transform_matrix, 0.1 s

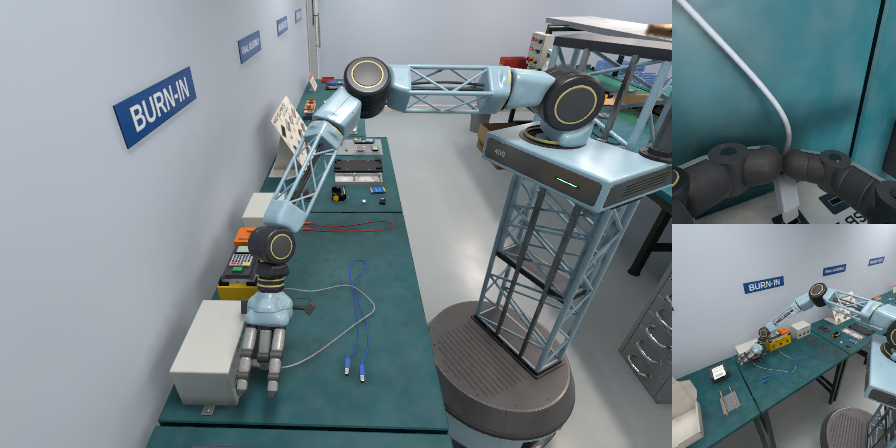R 910 73 29, 26 43 -86, 40 77 50, 0, tips 0 -14 158, 30 112 167, 0 8 160, -30 112 167. Base. Camera 990 620 756, -35 -76 -55, -90 43 -2
matrix: -0.882 0.396 0.255 0.910 0.471 0.769 0.432 0.073 -0.025 0.501 -0.865 0.029; gripper: 0.000; thumb: 0.000 -0.014 0.158; index: 0.030 0.112 0.167; middle: 0.000 0.008 0.160; ring: -0.030 0.112 0.167
base: 0.000 0.000 0.000

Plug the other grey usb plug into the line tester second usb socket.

matrix: -0.882 0.396 0.256 0.914 0.471 0.769 0.432 0.071 -0.025 0.501 -0.865 0.028; thumb: 0.000 -0.012 0.157; index: 0.030 0.110 0.167; middle: 0.000 0.005 0.158; ring: -0.030 0.110 0.167
